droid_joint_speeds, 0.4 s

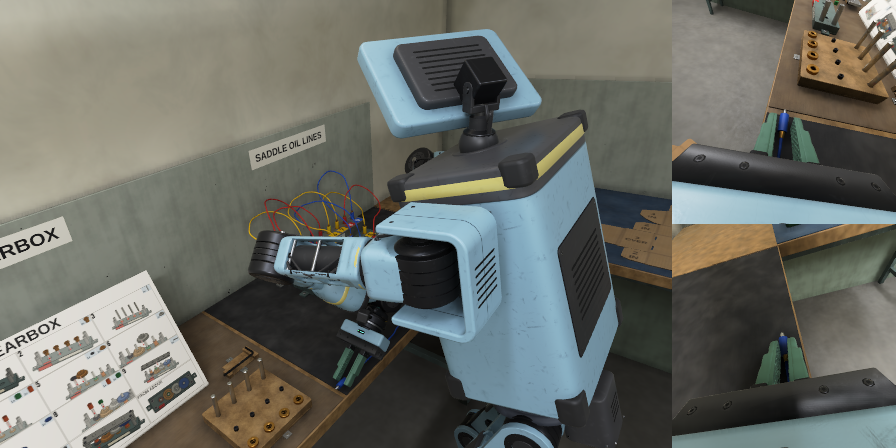R joints 100 17 -137 123 78 -104 27, 248 -280 15, -1 -82 -58, -100 1 -1, 12. L joints 99 8 -134 116 85 -105 27, 255 227 15, 0 82 -57, 100 0 -1, 21. Torso joints 471. Base. Camera -240 768 760, 59 -67 -44, -77 -63 -8

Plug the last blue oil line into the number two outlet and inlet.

[0.01, 0.00, 0.00, 0.01, 0.01, -0.01, 0.01, 1.00, 0.01, 0.00, 0.01, 0.01, 0.01, -0.01, 0.01, 1.00, 0.000, 0.000, 0.000, 0.000]
